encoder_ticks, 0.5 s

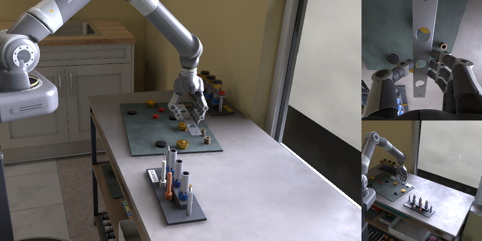R joints -8 49 -32 93 20 53 -30, 645 -157 113, 4 -1 -100, 92 -39 4, 36, tips 0 -32 175, 30 28 178, 0 28 178, -30 28 178. Torso joints 815. Base. Camera -284 -1272 759, 57 71 -42, 80 -60 6
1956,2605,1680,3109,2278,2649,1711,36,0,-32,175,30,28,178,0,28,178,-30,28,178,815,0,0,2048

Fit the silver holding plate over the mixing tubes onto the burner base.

2059,2521,1678,3214,2259,2617,1585,22,0,-12,169,30,18,175,0,18,175,-30,18,175,815,0,0,2048
